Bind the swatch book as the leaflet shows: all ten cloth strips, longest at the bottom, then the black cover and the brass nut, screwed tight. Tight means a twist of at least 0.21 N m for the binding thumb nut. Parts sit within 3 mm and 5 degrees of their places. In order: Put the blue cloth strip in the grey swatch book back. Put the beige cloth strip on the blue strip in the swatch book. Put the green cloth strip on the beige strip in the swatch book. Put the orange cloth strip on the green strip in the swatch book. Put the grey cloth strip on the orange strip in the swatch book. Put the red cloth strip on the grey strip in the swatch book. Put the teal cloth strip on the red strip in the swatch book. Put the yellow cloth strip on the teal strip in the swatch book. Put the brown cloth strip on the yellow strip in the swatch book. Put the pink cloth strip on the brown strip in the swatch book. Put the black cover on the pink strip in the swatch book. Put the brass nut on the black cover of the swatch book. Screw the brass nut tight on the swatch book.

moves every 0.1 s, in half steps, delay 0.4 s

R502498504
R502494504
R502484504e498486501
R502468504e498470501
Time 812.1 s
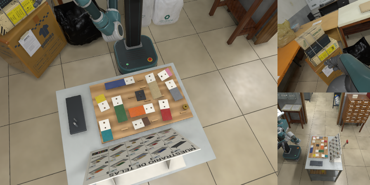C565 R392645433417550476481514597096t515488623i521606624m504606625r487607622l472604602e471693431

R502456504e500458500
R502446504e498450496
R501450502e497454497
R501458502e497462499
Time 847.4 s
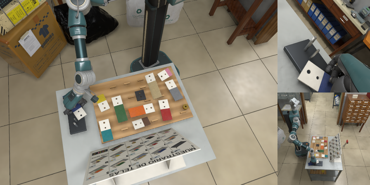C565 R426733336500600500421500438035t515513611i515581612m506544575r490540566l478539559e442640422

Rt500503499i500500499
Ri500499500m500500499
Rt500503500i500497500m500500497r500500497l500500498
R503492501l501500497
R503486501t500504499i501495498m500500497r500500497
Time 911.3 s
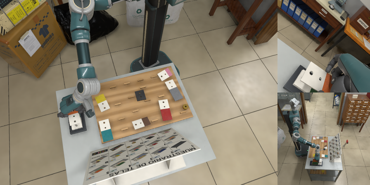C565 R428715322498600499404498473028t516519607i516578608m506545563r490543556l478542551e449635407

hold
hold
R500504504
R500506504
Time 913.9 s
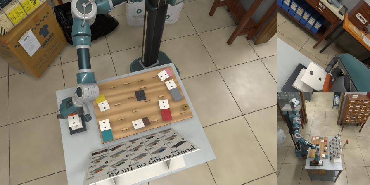C565 R427719322498600500403498475028t516519607i516578608m506545563r490543556l478542551e450637405

R502504504
R502504504
R502504504
R502506504
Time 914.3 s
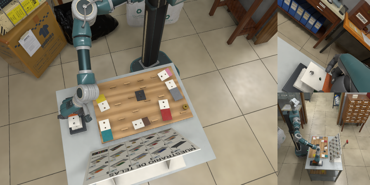C565 R427721322498600500403498475028t516519607i516578608m506545563r490543556l478542551e450638405

R499510503
R499518503
R502522504
R502522504
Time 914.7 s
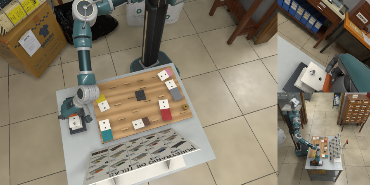C565 R427722322498600500403498475028t516519607i516577608m506545563r490543556l478542551e450638404

R502520504
R501518502
R501510502
hold
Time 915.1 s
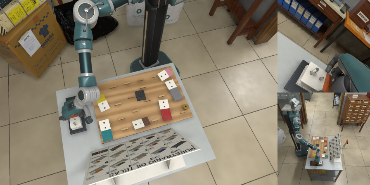C565 R427727322498600500403498475028t516519607i516578608m506545563r490543556l478542551e451640403

hold
hold
hold
R502498504
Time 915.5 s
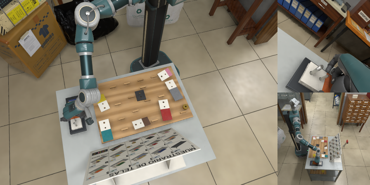C565 R427730322498600500403498475028t516519607i516578608m506545563r490543556l478542551e452642402

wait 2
Rt499508498i501490497
Rt500503499i501497499
R502496504t500499500i500501500
hold
Rt499498501i499503502
Rt499495504i499504505m500499503r500499502l500499502
Ri499503504m500499507r500499504l500499503
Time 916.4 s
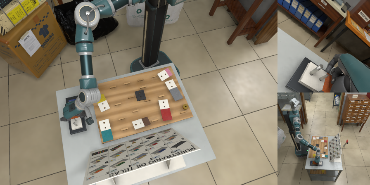C565 R427730322498600500403498475028t516518607i517578608m506545563r490543556l478542551e452642402

Rm500498507r501497505l501498505
Rt500499501i500499500m500500506r500499506l500499503
R501494502m500500504l501498503
R501486502m500501503r500501503l501498503
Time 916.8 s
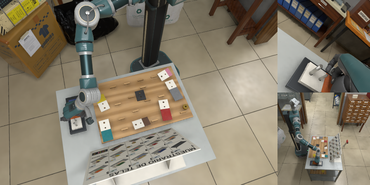C565 R427730322498600500403498475034t515514610i516582612m506544566r490542558l478541553e452642402

R500464504r500500502l501499503
R502440504498502501500m500500501r500500502
R502418505490512507500
R508408507477522513500
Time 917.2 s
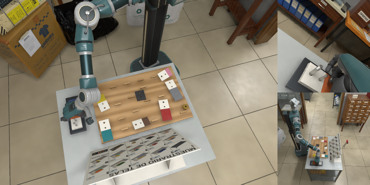C565 R427729322498600500403498475035t515513611i515581612m506543573r490540564l479539557e452641403

R527420516470532516500
R550442523465538514500e492492512
R564468526463540510500e497508503
R572484529465540505500
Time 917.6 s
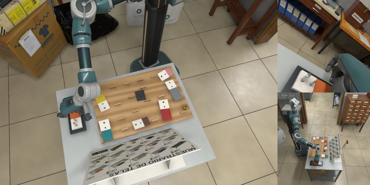C565 R427713322493599492402492484035t515513611i515581612m506543574r490540566l479539559e449634407

R578494533468544497500
R584496535471546489500
R586500534479546483500
R586502534487548477500
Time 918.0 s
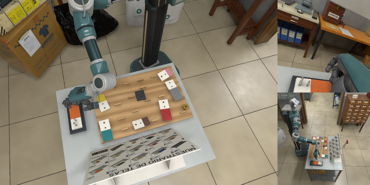C565 R439704327480593470403484516035t515513611i515581612m506543574r490540566l479539559e448633409

R587502533489548472500
R587502533489548472500
R588502535490548474500
R586504536492548473500
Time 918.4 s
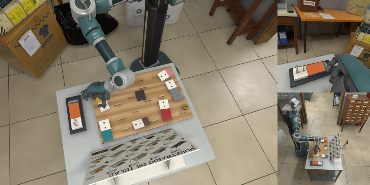C565 R457703334478590463414500551035t515513611i515581612m506543574r490540566l479539559e450637405

R587504533491546471500
R586502534491546471500
R586502536493548470500
R588502535495548469500
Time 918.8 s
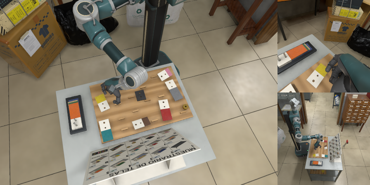C565 R476704340483591463439520577035t515513611i515581612m506543574r490540566l479539559e453641401

R587502533495548469500
R586502534495548469500
R586502534497548469500
R586502536499546468500
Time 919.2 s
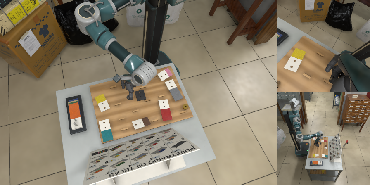C565 R494704347489592462475534591035t515513611i515581612m506543574r490540566l479539559e454642399

R586502536499546470500
R586502534501548469500
R585504532504548470500
R585504532509548472500
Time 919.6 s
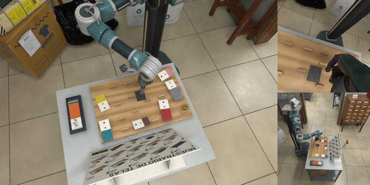C565 R513704354495593463516538591035t515513611i515581612m506543574r490540566l479539559e454642399

R584504530517546475500
R580508527524546480500
R575520525529546487500e522520475
R567534522532544492500
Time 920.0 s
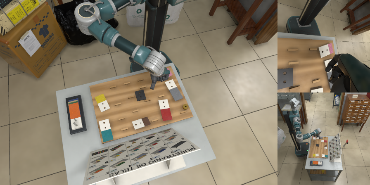C565 R533705362502595468558525578035t515513611i515581612m506543574r490540566l479539559e454642399

R553554515530542498500
R539572513525540502500
R522570510516530502500
R510556507507518501500
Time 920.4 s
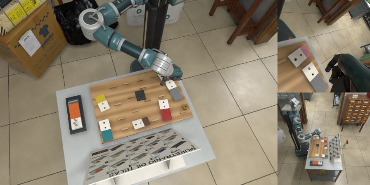C565 R547709366502599486580507560035t515513611i515581612m506543574r490540566l479539559e459647394

R502532504
R501510502500502500500
hold
hold
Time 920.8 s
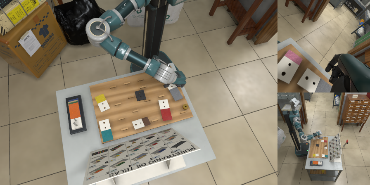C565 R552724368499600500591501541035t515513611i515581612m506543574r490540566l479539559e463653391

R504516498
R507532497499502498500
R505534498
R502526499
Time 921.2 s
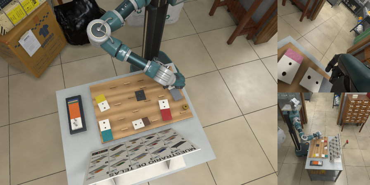C565 R552725368499600500592501540035t515513611i515581612m506543574r490540566l479539559e463654391

R501514502
hold
hold
R502500504t501502496i500498496
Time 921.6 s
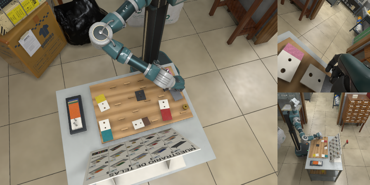C565 R553732367500600500592500539035t515513611i515581612m506543574r490540566l479539559e465657390

R501504502t501504495i501496495
Rt501504496i501496496
Rt501505499i501496499
Rt500501500i500499500
R502498504t500502500i500498500
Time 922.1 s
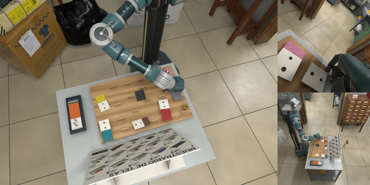C565 R553733367500600500592500539031t516515608i516578609m506543574r490540566l479539559e465657390

R502492504t500504499i500496499m500500497r500500497l500501498
R501486502
R501478502t500505499i501495499m500500497r500500497l501500497
R502472504t500505499i501494499m500500497r500500497l501501498
R501470502t500506498i501493498m500500497l501501498
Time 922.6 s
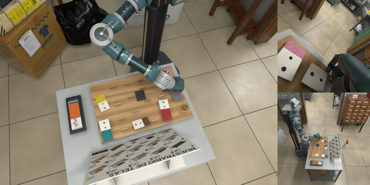C565 R553732367500600500592500539028t516517607i516577608m506543573r490541565l479539559e465657390

R501472502m500500497r500500497l500500498
R501482502m500500497l500500498
Rm500500497r500501497l500500498
hold
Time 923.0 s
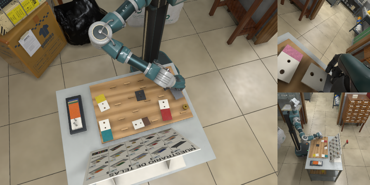C565 R553727367500600500592500539028t516518607i516577608m506544569r490541561l479540555e464655390

Rt500505499m500501497r500501498l500501498
hold
Rr500501498
R501484502498498501500t500509498i501490497
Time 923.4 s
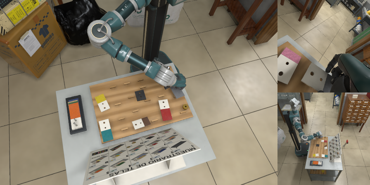C565 R553725367500600500592500539028t517518607i516577608m506544565r490541558l479540553e464654391

R501456502498496501500t500511497i502489496r499501499
R494430501490488498500i502488496
R478418499480474494500l500501500
R460428494472462495500
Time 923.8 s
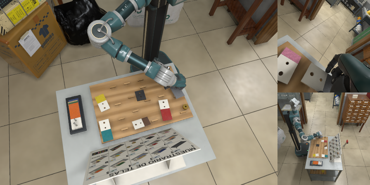C565 R553724367500600500592500540028t516518607i516577608m506545563r490542556l478541551e464654391

R443452486468456501500
R433472482468454508500
R429482479471454513500
R427488478476454520500
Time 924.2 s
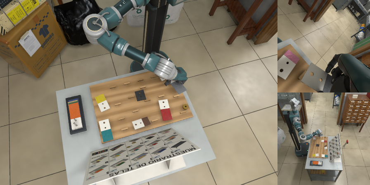C565 R547707365504598483581507559028t517518607i517577608m506545563r490543556l478542551e459647394

R425492475485454524500
R421496472491452528500
R420498473496452530500
R420498473499452531500
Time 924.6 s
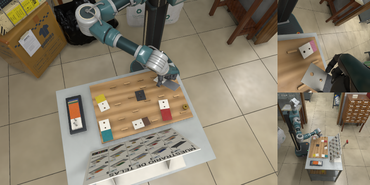C565 R533704360504594466558526577028t517518607i517577608m506545563r490543556l478542551e454641400

R421496472501452530500
R421496472501452532500
R419498471501452532500
R419498471503452531500
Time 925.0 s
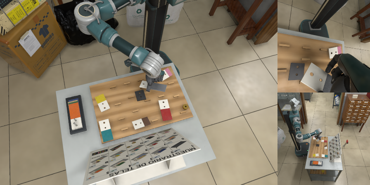C565 R515703354498592462520538590028t517518607i517577608m506545563r490543556l478542551e454641399

R420498473504452533500
R420498473506452532500
R420498473505452531500
R418498474505452531500
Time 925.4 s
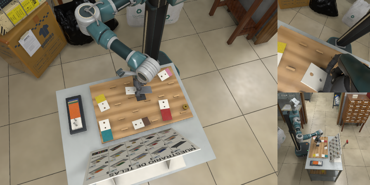C565 R495703346491592461472536589028t517518607i517577608m506545563r490543556l478542551e454642399

R418496474508452532500
R417496472508452532500
R419498471509452529500
R419500471511452528500
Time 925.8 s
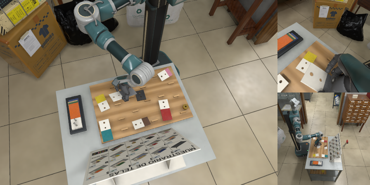C565 R479703340486591460439524576028t517518607i517577608m506545563r490543556l478542551e453640401

R417500472512452527500
R419502471517452523500
R421508472524452515500
R423512471531454506500e491490515
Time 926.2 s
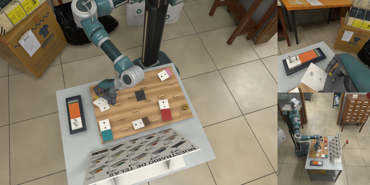C565 R461702334481590461413503549028t517518607i517577608m506545563r490543556l478542551e450637405

R426514472536456497500e492500512
R431522474535456491500e498504501
R434534475534458489500
R444542479526462490500
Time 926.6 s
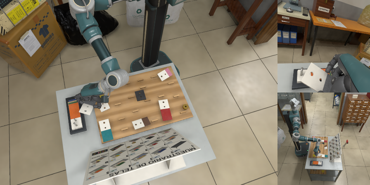C565 R441704327485595474401487510028t517518607i517577608m506545563r490543556l478542551e448633409

R465550485516468491500
R482540495508480494500
R494520501
R500504500498498501500
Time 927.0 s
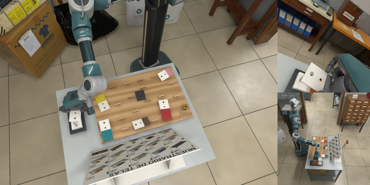C565 R429712322497600494402496479028t517518607i517577608m506545563r490543556l478542551e448634409

hold
hold
R502498504
R502498504500500500500
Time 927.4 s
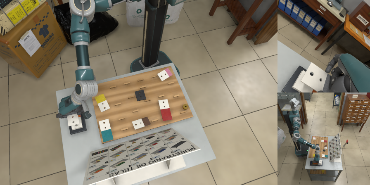C565 R427716321499600496404498472028t517518607i517577608m506545563r490543556l478542551e449635407

R501502502503500497500
R501506502506500495500
R501504502505500496500
hold
R501496502500500500500
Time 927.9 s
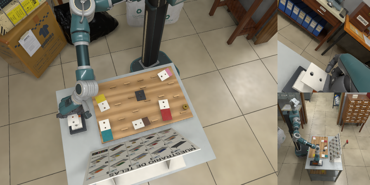C565 R427717321500600497404499472028t517518607i517577608m506545563r490543556l478542551e449635407

hold
hold
R499500503
hold
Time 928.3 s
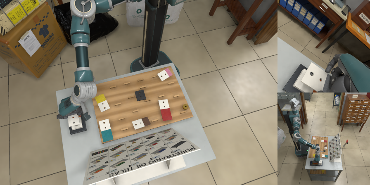C565 R427717321501600499404501472028t517518607i517577608m506545563r490543556l478542551e449636407

hold
hold
R502500504
R502502504t499511496
R501502502
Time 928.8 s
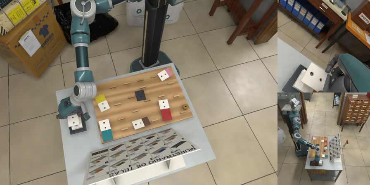C565 R427718321501600499404501472028t517518607i517577608m506545563r490543556l478542551e449636406

R499502503
R502504504
R502504504
hold
hold
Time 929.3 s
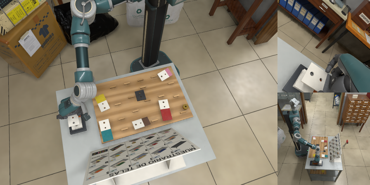C565 R427718321501600499404501472028t516518607i516577608m506545563r490543556l478542551e449637406

hold
R502504504500502500500
R503508503
R503508503
R501506502
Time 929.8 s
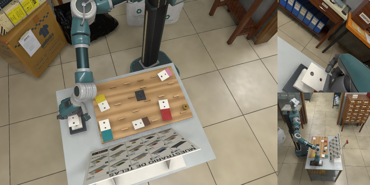C565 R427719321501600499404501472028t516518607i516577608m506545563r490543556l478542551e449637406

R501504502
R502504504
R500504504
R499506503
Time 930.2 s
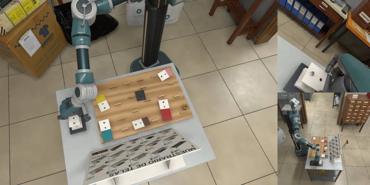C565 R427721321501600499404501473028t516518607i516577608m506545563r490543556l478542551e450638405

R501514502
R502526504
R502532504
R501530502
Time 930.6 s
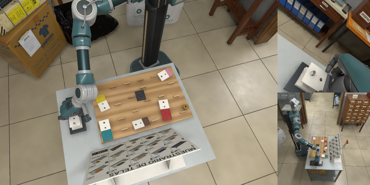C565 R427722321501600499404501473028t516518607i516577608m506545563r490543556l478542551e450638405

R501516502
R502504504
hold
hold
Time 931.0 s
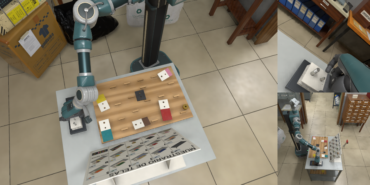C565 R427728321501600499404501473028t516518607i516577608m506545563r490543556l478542551e452641403

R502500504t500505499i501494499
R502498504t500500501i500499500
R502494504t500499500i500501500
R503486503t499499500i499502501
R503462503500502500500t499497501i499503503
R502436504498506501500t499495504i499503504m500499504r500498503l500500502
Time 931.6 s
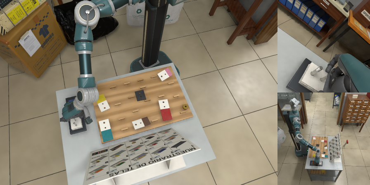C565 R427729321501600499404501473028t516518607i517577608m506545563r490543556l478542551e452641403

R502414505488518508500m500498507r500498506l501498505
R512408508476530515500m500499507r500498506l500498503
R533426509469540514500m500500506r500500502l501498505
R551452512467544510500m500501504r500500502
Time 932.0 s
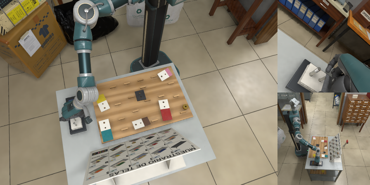C565 R427722321501600499403501475033t515515609i515580611m506544564r490542557l478542552e450638405

R563474513468546506500r500500502l501499503
R569488513468548501500r500499503
R574494513468548497500m500500501r500500502l500500501
R576496514472548491500r500500502
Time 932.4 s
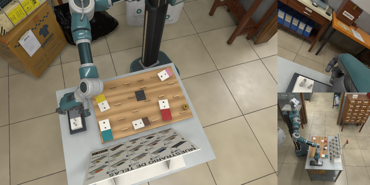C565 R431707322491598482400490499035t515513611i515581612m506543572r490540562l478539557e448634408

R576498514477550484500
R576500512483550477500
R576500512486550473500
R575500515488550473500
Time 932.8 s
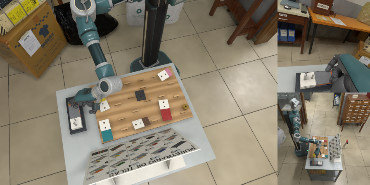C565 R446704324481592465407494536035t515513611i515581612m506544574r490540565l478539559e451638404

R576502514489550472500
R576502514491548471500
R576500512491548471500
R574500513491550471500
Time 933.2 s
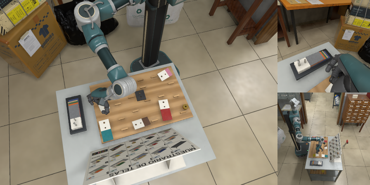C565 R462704326482590460428515567035t515513611i515581612m506544574r490540566l478539559e455643398

R574502513493550470500
R576502512493548470500
R574500513493548470500e504496494
R575500515493548470500
